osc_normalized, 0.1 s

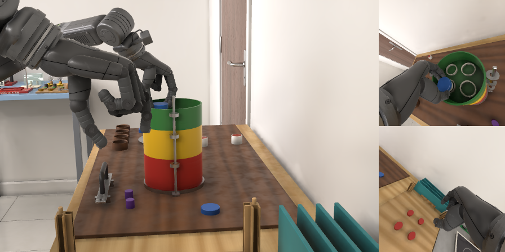R 522 -303 301, 25 4 -97, 95 17 26, 28, tips 15 17 124, 15 77 126, 7 44 74, -10 40 66, -22 39 59. L 582 307 218, 2 -4 -100, -83 -56 1, 36, tips 16 -21 124, 24 -73 125, 6 -72 125, -10 -43 55, -22 -42 51. Base. Camera 561 -924 456, 8 97 -24, 100 -8 -2

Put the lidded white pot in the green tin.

[0.000, 0.000, 0.000, 0.000, 0.000, 0.000, 0.41, 0.000, 0.000, 0.000, 0.000, 0.000, 0.000, 0.000, 0.000, 0.000, 0.000, 0.000, 0.000, 0.000, 0.000, 0.000, 0.002, 0.002, -0.020, 0.000, 0.000, 0.000, 0.55, 0.000, 0.000, 0.000, 0.000, 0.000, 0.000, 0.000, 0.000, 0.000, 0.000, 0.000, 0.000, 0.000, 0.000, 0.000, 0.000, 0.000, 0.000]
